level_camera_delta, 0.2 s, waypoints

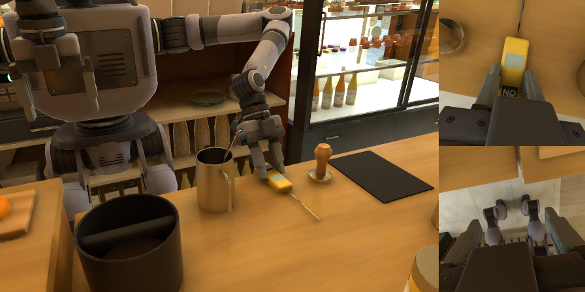R -284 195 544, 0 100 0, -94 0 -35, 94. L 109 391 630, 23 83 -51, -92 0 -40, 35. Camera 1221, -1 46 89, 100 3 0

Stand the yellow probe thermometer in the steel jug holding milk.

L500485500504500501490
